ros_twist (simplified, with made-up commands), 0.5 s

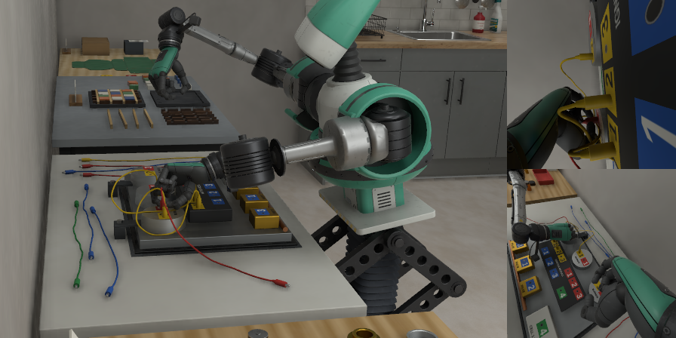R 396 -371 264, -40 15 -90, 76 61 -24, 11, tips 17 28 107, 17 66 108, 6 43 74, -10 40 66, -21 39 60. L 486 -59 72, 60 55 -58, -75 65 -16, 0, tips 15 -36 106, 19 -57 108, 6 -45 67, -10 -41 60, -22 -41 53. Base. Camera 705 1623 680, -24 -93 -29, -97 24 4

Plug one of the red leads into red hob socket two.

right_twist: {linear: {x: 0.000, y: 0.000, z: 0.000}, angular: {x: 0.00, y: 0.00, z: 0.00}}
right_gripper: {position: 0.011}
right_thumb: {thumb_x: 0.000, thumb_y: 0.000, thumb_z: 0.000}
right_index: {index_x: 0.000, index_y: 0.000, index_z: 0.000}
right_middle: {middle_x: 0.000, middle_y: 0.000, middle_z: 0.000}
right_ring: {ring_x: 0.000, ring_y: 0.000, ring_z: 0.000}
right_little: {little_x: 0.000, little_y: 0.000, little_z: 0.000}
left_twist: {linear: {x: 0.000, y: 0.000, z: 0.002}, angular: {x: 0.00, y: 0.00, z: 0.00}}
left_gripper: {position: 0.015}
left_thumb: {thumb_x: 0.000, thumb_y: 0.020, thumb_z: 0.005}
left_index: {index_x: -0.003, index_y: -0.015, index_z: 0.004}
left_middle: {middle_x: 0.000, middle_y: 0.002, middle_z: 0.004}
left_ring: {ring_x: 0.000, ring_y: 0.000, ring_z: 0.005}
left_little: {little_x: 0.000, little_y: 0.001, little_z: 0.009}
cmd_vel: {linear: {x: 0.000, y: 0.000}, angular: {z: 0.000}}
